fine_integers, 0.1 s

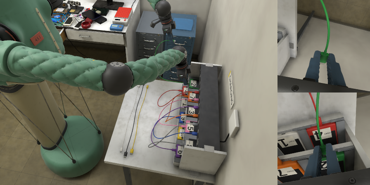R 875 156 123, 30 1 -95, -3 100 0, 11. L 751 392 236, 31 0 -95, -3 100 -1, 15. Base. Camera 842 -772 1080, -17 63 -76, 97 23 -3
87542,15589,12318,-449,28319,73,1071,75064,39182,23614,-452,28279,-2,1471,0,0,0

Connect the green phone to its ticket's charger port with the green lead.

88331,15585,12381,-446,28293,75,0,75020,39201,23646,-452,28283,-8,0,-6,3,0
